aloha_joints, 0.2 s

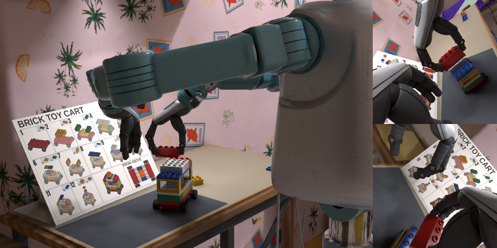R joints 69 -7 -81 82 32 -80 60, 450 152 184, -3 -2 -100, 91 42 -3, 57, tips 15 11 125, 24 83 125, 7 83 125. L joints 76 68 -82 103 101 -50 -33, 460 280 208, 0 0 -100, -50 86 0, 42, tips 15 -18 124, 24 -76 126, 6 -75 126. Torso joints 383. Base. Camera -529 1146 585, 66 -72 -23, -74 -67 -2
[1.325, 1.194, -1.434, 1.799, 1.754, -0.873, -0.580, 0.44, 0.015, -0.018, 0.124, 0.024, -0.076, 0.126, 0.006, -0.075, 0.126, 1.200, -0.119, -1.414, 1.426, 0.566, -1.389, 1.056, 0.59, 0.015, 0.011, 0.125, 0.024, 0.083, 0.125, 0.007, 0.083, 0.125, 0.383, 0.000, 0.000, 0.000]

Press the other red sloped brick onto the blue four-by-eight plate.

[1.325, 1.194, -1.435, 1.798, 1.755, -0.872, -0.581, 0.44, 0.015, -0.018, 0.124, 0.024, -0.076, 0.126, 0.006, -0.076, 0.126, 1.183, -0.099, -1.503, 1.401, 0.545, -1.281, 1.110, 0.44, 0.018, 0.050, 0.114, 0.022, 0.062, 0.122, 0.006, 0.063, 0.120, 0.384, 0.000, 0.000, 0.000]
